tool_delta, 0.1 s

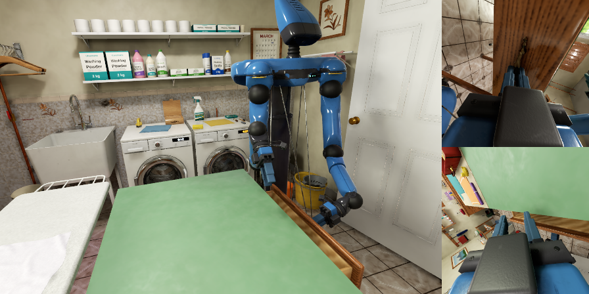R 166 399 754, 11 72 -68, -11 69 71, 36. L 359 643 797, -90 36 -26, -35 -93 -10, 11. Base. Camera 697, -1 32 95, 100 4 0

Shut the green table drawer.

R500500501500500500500 L500508528501500500497
